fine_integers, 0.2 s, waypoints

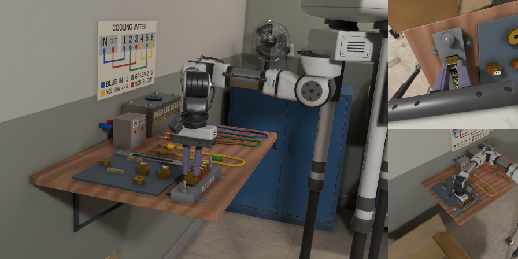R 636 176 64, 0 0 -100, 87 -49 0, 17. Base. Camera 847 1292 470, -18 -95 -25, -98 17 6
63559,17573,6417,27098,15871,-5,1711,0,0,0

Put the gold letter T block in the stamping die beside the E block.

63552,17468,5825,27103,15872,1,1220,-8,0,0
